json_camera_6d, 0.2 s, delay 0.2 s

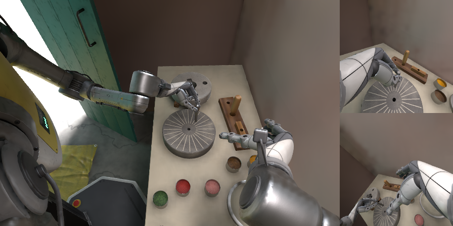R 185 39 484, -28 -28 92, 96 -13 26, 104, tips 9 -10 133, 25 112 135, 7 113 135, -11 113 131. L 101 -25 786, 60 73 33, -54 67 -51, 0, tips 17 -39 134, 17 -62 135, 7 -49 68, -11 -46 60. Base. Camera 1504, -4 -62 -78
{"right": {"position": [0.185, 0.039, 0.484], "rotation": [-0.046, -0.951, -0.304, 0.958, -0.128, 0.257], "gripper": 0.104, "thumb": [0.009, -0.010, 0.133], "index": [0.025, 0.112, 0.135], "middle": [0.007, 0.113, 0.135], "ring": [-0.011, 0.113, 0.131]}, "left": {"position": [0.101, -0.025, 0.786], "rotation": [0.593, -0.122, -0.796, -0.539, 0.674, -0.505], "gripper": 0.000, "thumb": [0.017, -0.039, 0.134], "index": [0.017, -0.062, 0.135], "middle": [0.007, -0.049, 0.068], "ring": [-0.011, -0.046, 0.060]}, "base": [0.000, 0.000, 0.000]}

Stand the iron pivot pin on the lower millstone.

{"right": {"position": [0.185, 0.039, 0.484], "rotation": [-0.047, -0.952, -0.303, 0.958, -0.129, 0.255], "gripper": 0.104, "thumb": [0.009, -0.010, 0.133], "index": [0.025, 0.112, 0.135], "middle": [0.007, 0.113, 0.135], "ring": [-0.011, 0.113, 0.131]}, "left": {"position": [0.071, 0.004, 0.779], "rotation": [0.578, -0.107, -0.809, -0.572, 0.655, -0.495], "gripper": 0.000, "thumb": [0.018, -0.050, 0.130], "index": [0.019, -0.052, 0.132], "middle": [0.007, -0.049, 0.068], "ring": [-0.011, -0.046, 0.061]}, "base": [0.000, 0.000, 0.000]}
